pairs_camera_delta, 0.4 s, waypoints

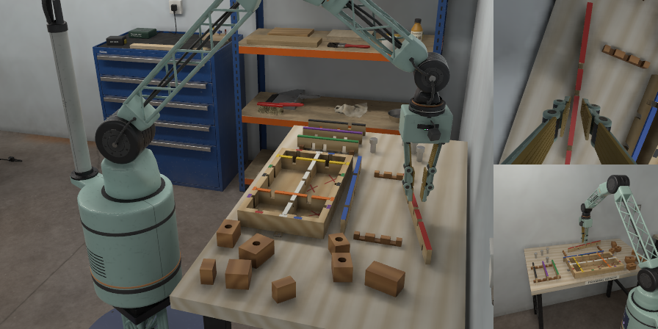R 469 74 1541, 3 90 44, -99 -2 11, 24. Base. Camera 1682, -4 -90 -44

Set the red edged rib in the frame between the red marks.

position x=+0 y=+31 z=+15 rotation rx=-0.1 ry=+0.3 rz=-0.6 | base forward=+0 left=+0 turn_left=+0.0
